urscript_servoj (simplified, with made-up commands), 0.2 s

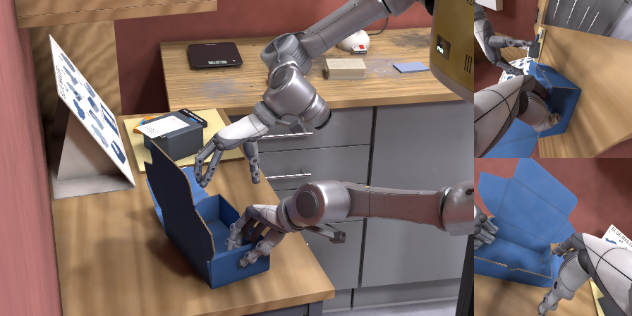R joints 51 26 -68 108 11 -92 85, 634 -2 116, 14 -1 -99, 99 -6 14, 104, tips 9 -10 133, 24 108 136, 7 113 135, -11 113 132. L joints 44 59 -71 107 45 -22 -29, 661 190 51, 61 0 -79, -1 100 -1, 5, tips 17 -42 133, 24 -63 135, 6 -61 135, -11 -60 131. Torso joints 864. Base. Camera 985 1333 911, -23 -85 -47, -96 27 -1
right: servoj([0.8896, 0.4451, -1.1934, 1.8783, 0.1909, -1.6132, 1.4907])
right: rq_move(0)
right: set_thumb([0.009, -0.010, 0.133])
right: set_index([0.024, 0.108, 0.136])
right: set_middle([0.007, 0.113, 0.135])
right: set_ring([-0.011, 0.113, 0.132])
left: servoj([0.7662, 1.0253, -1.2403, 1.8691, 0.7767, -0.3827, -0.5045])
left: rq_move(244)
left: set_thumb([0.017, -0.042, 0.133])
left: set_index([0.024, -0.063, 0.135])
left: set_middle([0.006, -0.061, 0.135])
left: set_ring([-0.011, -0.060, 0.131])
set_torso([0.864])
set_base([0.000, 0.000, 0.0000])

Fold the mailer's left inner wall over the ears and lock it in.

right: servoj([0.8893, 0.4453, -1.1933, 1.8764, 0.1917, -1.6112, 1.4901])
right: set_thumb([0.008, -0.010, 0.133])
right: set_index([0.025, 0.112, 0.134])
left: servoj([0.9721, 1.0463, -1.4213, 1.8309, 1.1338, -0.3686, -0.6139])
left: rq_move(255)
left: set_thumb([0.020, -0.052, 0.131])
left: set_index([0.024, -0.057, 0.133])
left: set_middle([0.007, -0.059, 0.134])
left: set_ring([-0.011, -0.059, 0.130])
set_base([0.000, 0.000, 0.0002])
